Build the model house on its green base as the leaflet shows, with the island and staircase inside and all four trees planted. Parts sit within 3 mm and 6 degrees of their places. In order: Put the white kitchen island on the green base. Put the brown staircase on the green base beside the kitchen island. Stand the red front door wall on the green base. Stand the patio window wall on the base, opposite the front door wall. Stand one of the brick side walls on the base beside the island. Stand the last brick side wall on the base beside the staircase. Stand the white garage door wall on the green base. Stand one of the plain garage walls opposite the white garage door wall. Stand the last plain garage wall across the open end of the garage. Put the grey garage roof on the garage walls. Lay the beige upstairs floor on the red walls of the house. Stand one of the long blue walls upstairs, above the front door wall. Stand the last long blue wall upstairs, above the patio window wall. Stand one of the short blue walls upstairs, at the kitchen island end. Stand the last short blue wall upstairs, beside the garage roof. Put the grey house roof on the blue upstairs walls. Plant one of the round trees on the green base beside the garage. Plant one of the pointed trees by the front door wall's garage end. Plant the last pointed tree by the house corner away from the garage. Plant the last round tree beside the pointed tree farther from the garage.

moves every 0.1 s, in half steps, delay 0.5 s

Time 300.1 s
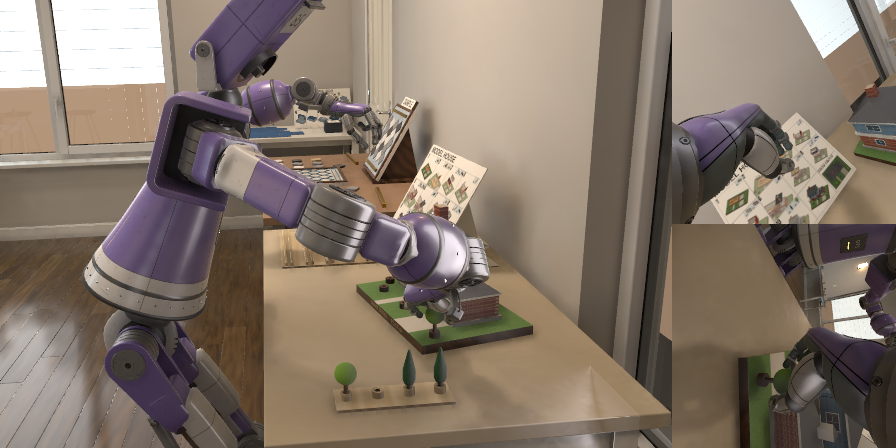C516 R542634560532578554414500552031t514515624i515578625m506544573r490541565e496565485 L519569701541591490412542522012t514467624i523439625m506439625r490460566e407555710

R493484488
R499496498501498502500
hold
R500500500
hold
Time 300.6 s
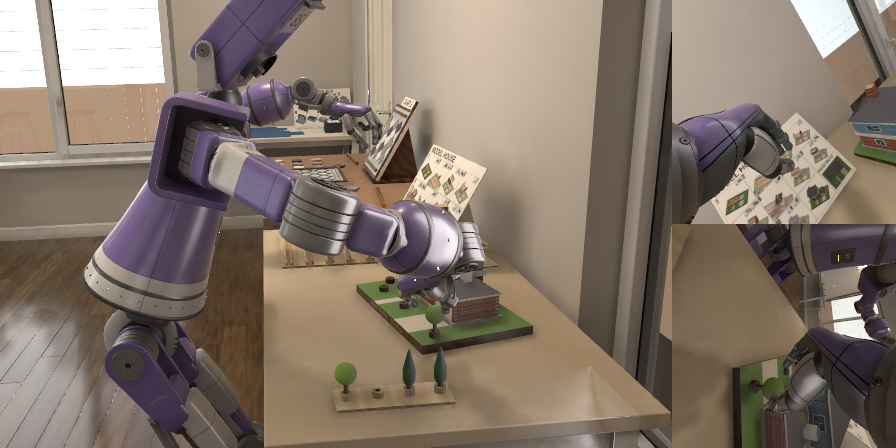C516 R539625554533578553415500552031t514515624i515578625m506544574r490540566e491560480 L519569701541591490412542522012t514467624i523439625m506439625r490460566e407555710

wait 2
R489484483500508500500t500501500
R474470462500520500500t500502500i500498500
R458468439502534499500t501505500i501495500m500500499
R446472420502548499500t500502500i500498500m499500500
R441484414502554499500t500503500i500497500m500500499
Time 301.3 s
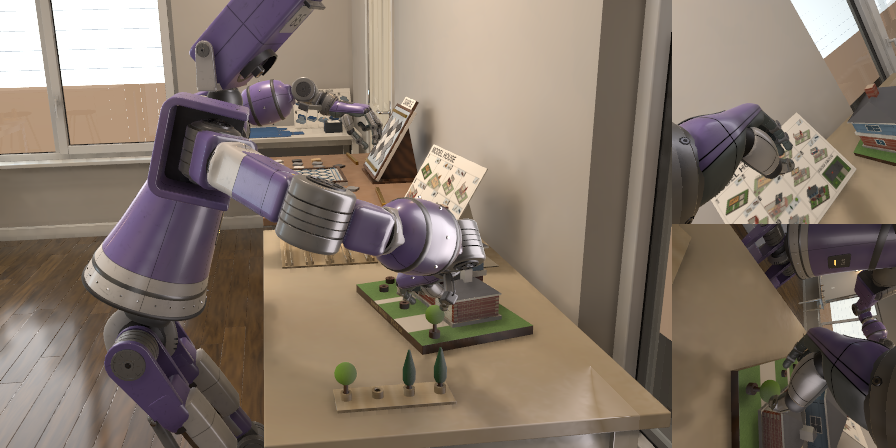C516 R538624553532578554414499551031t514515624i515578625m506544574r490540566e490560479 L519569701541591490412542522012t514467624i523439625m506439625r490460566e407555710

R441494411502558499500t500501500i499500500m500500501
R446504415500558500500
R450514417500558500500i500501500e377468494
R459526425500552497500
R475534443500542497500
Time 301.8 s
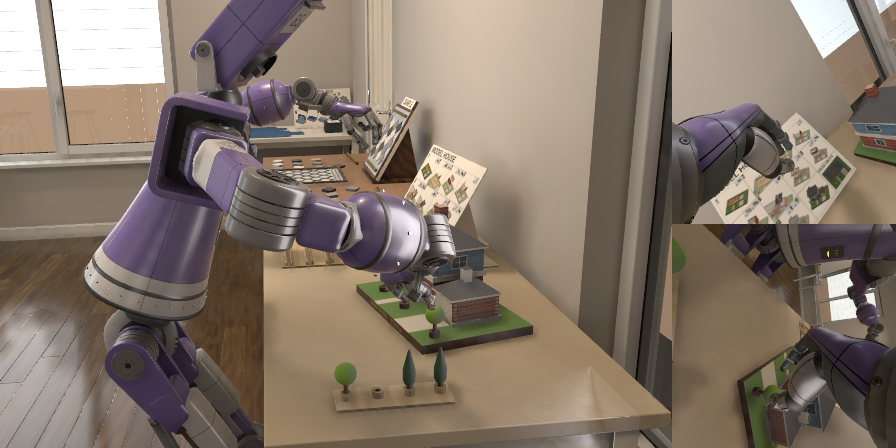C516 R529617537547577542434500575027t515518624i515575625m506544574r490540566e462552465 L519569701541591490412542522012t514467624i523439625m506439625r490460566e407555710

R488540463500528500500
R500536482500514500500
R504522492
hold
hold
